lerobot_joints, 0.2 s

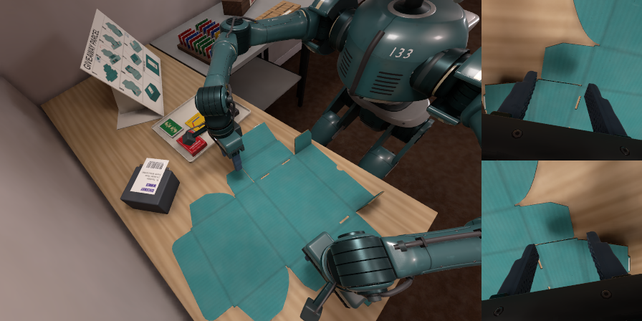R joints 98 18 -91 69 -80 91 -128, 553 -72 81, 0 8 -100, -2 -100 -8, 60. L joints 93 42 -82 69 93 -98 26, 565 284 79, -1 -9 -100, -4 -100 9, 60. Torso joints 246. Base. Camera 690 275 617, -24 -50 -83, -81 58 -12
{"right_j1.pos": 98.1, "right_j2.pos": 18.3, "right_j3.pos": -90.9, "right_j4.pos": 68.7, "right_j5.pos": -80.5, "right_j6.pos": 90.6, "right_j7.pos": -128.2, "right_grip.pos": 54, "left_j1.pos": 92.8, "left_j2.pos": 41.7, "left_j3.pos": -82.1, "left_j4.pos": 69.2, "left_j5.pos": 93.0, "left_j6.pos": -97.9, "left_j7.pos": 26.2, "left_grip.pos": 54, "t1.pos": 246.2, "forward.pos": 0.0, "left.pos": 0.0, "turn_left.pos": 0.0}

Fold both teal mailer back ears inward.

{"right_j1.pos": 97.3, "right_j2.pos": 18.2, "right_j3.pos": -91.3, "right_j4.pos": 68.7, "right_j5.pos": -81.1, "right_j6.pos": 89.7, "right_j7.pos": -128.1, "right_grip.pos": 54, "left_j1.pos": 91.8, "left_j2.pos": 41.9, "left_j3.pos": -82.2, "left_j4.pos": 69.5, "left_j5.pos": 92.6, "left_j6.pos": -96.9, "left_j7.pos": 26.3, "left_grip.pos": 54, "t1.pos": 246.0, "forward.pos": 0.1, "left.pos": 0.0, "turn_left.pos": 0.0}
